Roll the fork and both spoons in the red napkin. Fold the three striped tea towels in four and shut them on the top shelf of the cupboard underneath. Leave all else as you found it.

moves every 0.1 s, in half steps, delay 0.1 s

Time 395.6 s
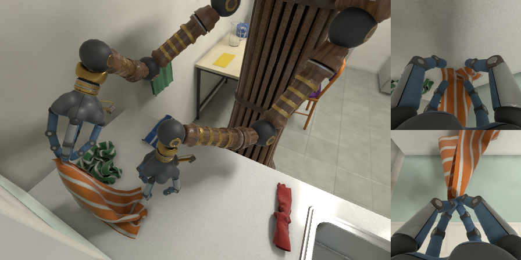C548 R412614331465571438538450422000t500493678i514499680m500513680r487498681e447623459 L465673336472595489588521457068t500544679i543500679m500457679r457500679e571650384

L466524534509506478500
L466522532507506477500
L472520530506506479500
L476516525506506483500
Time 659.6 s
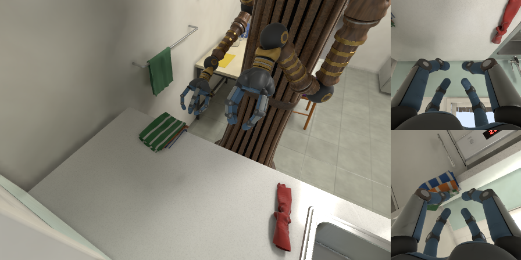C548 R495679448461552424498417444046t500467679i533500679m500532678r467500679e579590572 L540619368469577444588545512048t500534679i534500679m500466679r467500679e638632430

R511530506483514478500
R510532508484514479500
R510532508484514479500
R511530506484514479500e381500532
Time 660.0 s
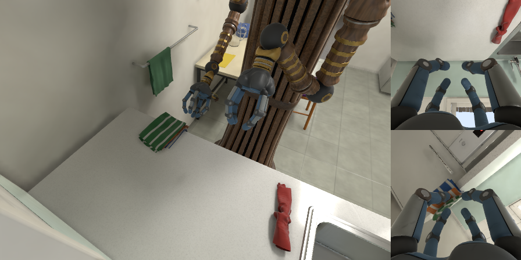C548 R497686450461549422478413456046t500467679i533500679m500532678r467500679e563590579 L540619368469577444588545512048t500534679i534500679m500466679r467500679e638632430

R509530505484512479500e386502519
R511530506484514479500e408506506
R512530507484514481500e427510496
R511530506486514482500e443512491
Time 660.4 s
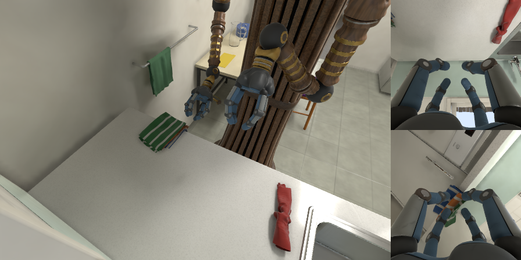C548 R499692451460545420460413471046t500467679i533500679m500532678r467500679e538590584 L540619369469577444589545512048t500534679i534500679m500466679r467500679e638632430

R511526504487512482500e457512488
R509522504489510485500e470512489
R507516503492508488500e481508493
R506510502495504492500e489506496
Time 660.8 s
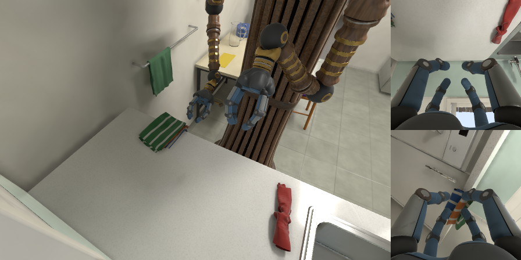C548 R500698453458543420447417483046t500467679i533500679m500532678r467500679e528593581 L540619368469577444588545512048t500534679i534500679m500466679r467500679e638632430

R504504501
hold
hold
R503510497498504495500
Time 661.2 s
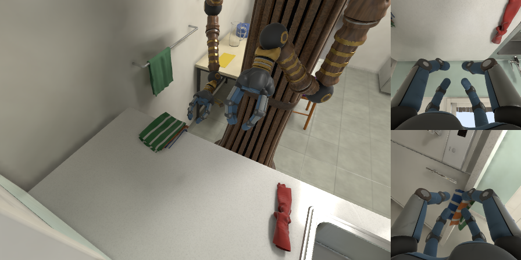C548 R500699453459542419445418485046t500467679i533500679m500532678r467500679e526594581 L540619368469577444589545512048t500534679i534500679m500466679r467500679e638632430

R504524495495506492500
R507536492492508486500
R508546490490512481500
R508552490489512479500e481532465
